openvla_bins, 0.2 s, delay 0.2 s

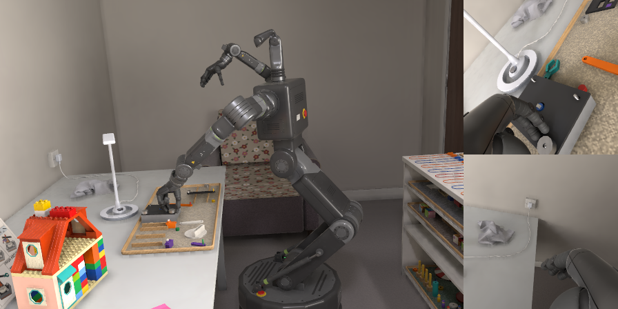R -107 -384 2457, -6 99 -16, -95 -1 30, 96, tips 15 -12 123, 21 106 124, 4 106 125, -13 107 122, -28 104 102. L -242 220 1825, 7 96 25, 83 8 -55, 34, tips 15 -22 124, 24 -71 125, 6 -71 125, -10 -40 66, -21 -39 60. Base. Camera 696, -7 -97 -24

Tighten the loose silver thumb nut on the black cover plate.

128 128 128 128 128 128 255 128 128 128 128 128 128 128 128 128 128 128 128 128 128 128 128 128 128 128 128 128 69 128 124 128 128 132 128 128 132 128 128 128 128 128 128 128 128 128 128
